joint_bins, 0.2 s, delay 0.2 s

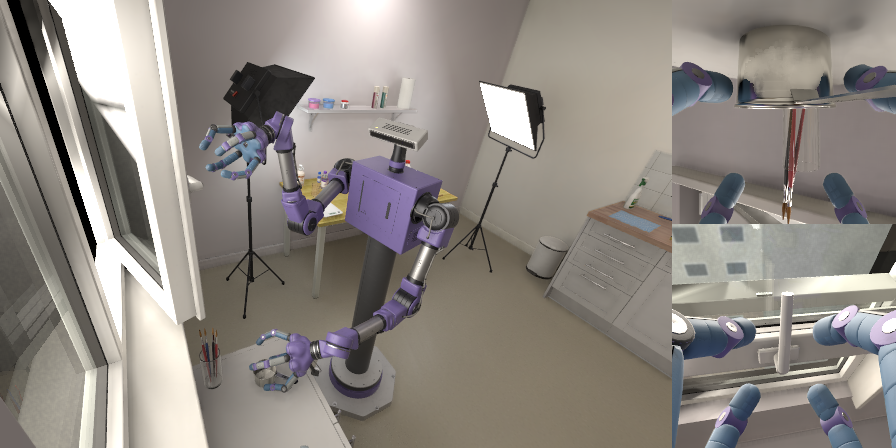R joints 66 -16 104 33 -112 -104, 740 -109 737, 96 23 -19, -29 67 -68, 70, tips 0 -45 179, 45 0 179, 0 45 179, -45 0 179. L joints 14 3 87 69 -66 -82, 729 115 85, 65 -62 -45, 26 73 -63, 124, tips 0 76 179, 68 0 179, 0 -67 179, -67 0 179. Camera 1110 734 1065, -63 -60 -50, -73 68 11

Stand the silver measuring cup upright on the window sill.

128 128 128 128 128 128 91 128 128 128 128 128 128 128 128 128 128 128 128 128 128 128 128 128 128 130 128 120 128 124 128 128 128 131 128 131 128 128
